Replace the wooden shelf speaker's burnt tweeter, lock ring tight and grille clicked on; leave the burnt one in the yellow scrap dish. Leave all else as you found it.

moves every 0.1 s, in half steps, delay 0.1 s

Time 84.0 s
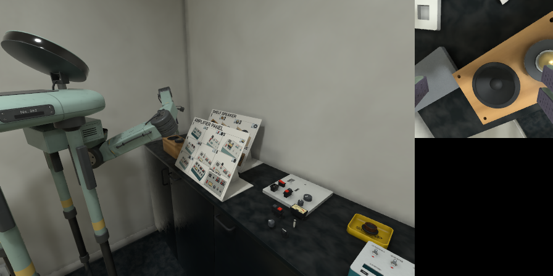C519 R447587560517595526503526404119e452552457

R477496563523528499500e506518543
R478502564520530503500e499504546
R478504564516530507500
R475506568513532510500
R476510565508532514500
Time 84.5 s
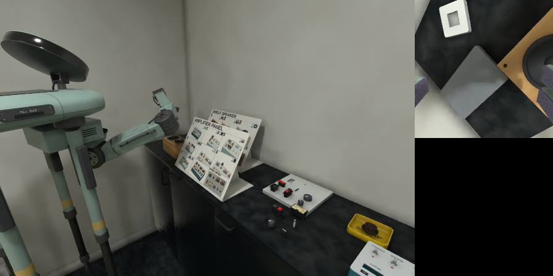C519 R441587577524590537477542412119e452554469

R476514565502532516500
R476518561497530519500
R479522556492528518500
R481530550488526520500
R481536544486526520500
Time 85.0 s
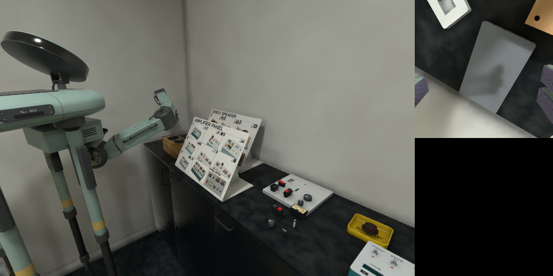C519 R434591593518594528447533422119e447554489

R483542539484526519500
R486548531483524517500
R490554523483524517500
R493558516481524516500
R495556508482520514500
